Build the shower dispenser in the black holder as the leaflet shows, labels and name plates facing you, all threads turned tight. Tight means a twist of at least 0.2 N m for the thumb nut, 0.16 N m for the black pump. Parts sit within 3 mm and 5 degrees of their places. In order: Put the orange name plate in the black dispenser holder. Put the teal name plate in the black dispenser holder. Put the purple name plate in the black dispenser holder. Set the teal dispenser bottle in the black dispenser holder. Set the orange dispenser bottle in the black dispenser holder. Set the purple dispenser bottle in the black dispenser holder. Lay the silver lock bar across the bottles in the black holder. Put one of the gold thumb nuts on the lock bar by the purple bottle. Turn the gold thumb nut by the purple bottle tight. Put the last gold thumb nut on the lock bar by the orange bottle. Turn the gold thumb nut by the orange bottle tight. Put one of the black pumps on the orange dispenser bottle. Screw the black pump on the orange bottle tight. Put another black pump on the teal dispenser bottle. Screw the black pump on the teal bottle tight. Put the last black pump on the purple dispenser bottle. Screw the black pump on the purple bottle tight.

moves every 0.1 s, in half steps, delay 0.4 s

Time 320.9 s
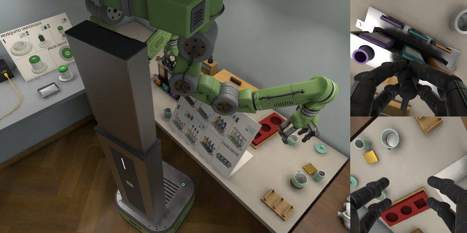C548 R615697398500600500401500489056t518464646i518536647m482536647r482464646e544660414 L494717538500600500414500551002t519507644i518490645m482491645r482508646e442676485

L496498499500606500500
L498498499500606500500
L498498499501606498500
L496498499501606498500
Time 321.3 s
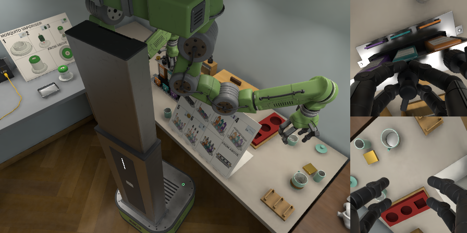C548 R615697398500600500401500489056t518464646i518536647m482536647r482464646e544660414 L494717538500600500475500597002t519507644i518490645m482491645r482508646e441673485

L496498499502608501500
L498498499502606501500
L498498499500606500500
L496498500501606498500
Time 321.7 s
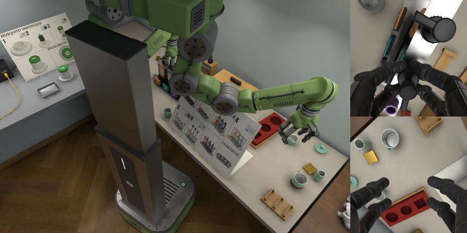C548 R615697397500600500401500489056t518464646i518536647m482536647r482464646e544660414 L494717538500600499551500586001t519507644i518490645m482491645r482508646e441670484

L496498499501606498500
L498498499500606500500
L498498499500608500500
L496498499501604498500
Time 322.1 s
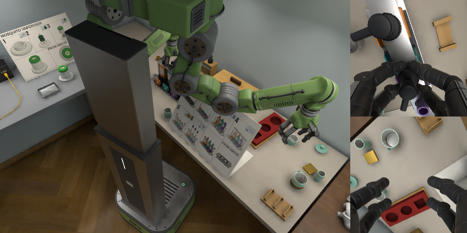C548 R615697397500600500401500489056t518464646i518536647m482536647r482464646e544660414 L494717538500600500597500524001t519507644i518490645m482491645r482508646e441667484

L496498499501590498500
L498496499500574500500
L498496499500560500500
L499496497501546498500t497488494i500527486m500519489r500474485
